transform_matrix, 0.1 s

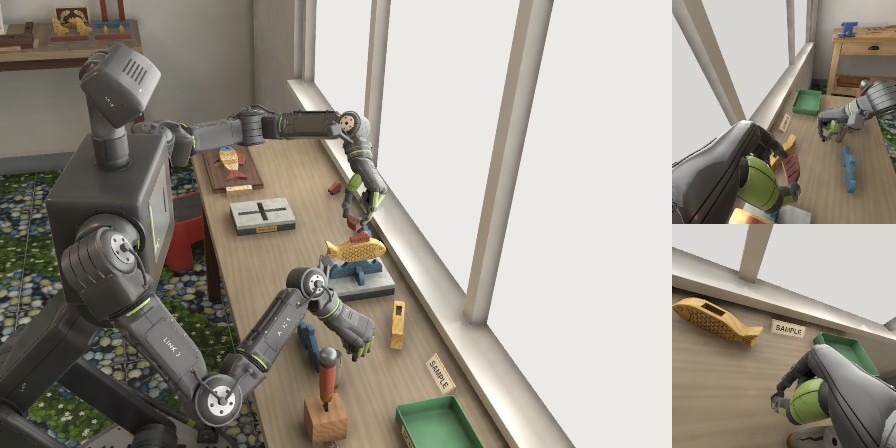R 509 -64 58, 3 14 -99, 97 -25 0, 1, tips 15 35 125, 16 57 127, 6 44 68, -9 41 60, -21 40 54. L 512 178 250, -33 -40 -85, -76 65 -1, 21, tips 15 -21 124, 15 -70 126, 6 -45 63, -10 -42 56, -22 -42 51. Base. Camera 386 -1199 1105, 5 84 -54, 100 -3 4
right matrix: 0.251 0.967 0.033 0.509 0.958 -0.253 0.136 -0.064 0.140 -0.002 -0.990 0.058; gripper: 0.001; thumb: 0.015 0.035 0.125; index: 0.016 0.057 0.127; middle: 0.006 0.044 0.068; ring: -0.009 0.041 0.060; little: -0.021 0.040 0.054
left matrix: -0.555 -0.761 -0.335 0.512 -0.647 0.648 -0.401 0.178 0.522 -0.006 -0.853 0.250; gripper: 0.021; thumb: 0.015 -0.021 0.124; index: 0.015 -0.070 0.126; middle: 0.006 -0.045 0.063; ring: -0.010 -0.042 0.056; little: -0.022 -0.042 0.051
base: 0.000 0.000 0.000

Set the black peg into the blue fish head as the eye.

right matrix: 0.234 0.972 0.030 0.517 0.962 -0.236 0.137 -0.066 0.140 -0.003 -0.990 0.102; gripper: 0.000; thumb: 0.016 0.042 0.123; index: 0.017 0.050 0.125; ring: -0.010 0.041 0.060
left matrix: -0.555 -0.761 -0.335 0.512 -0.647 0.648 -0.401 0.178 0.522 -0.006 -0.853 0.251; gripper: 0.006; thumb: 0.016 -0.036 0.121; index: 0.018 -0.057 0.122; little: -0.021 -0.041 0.052
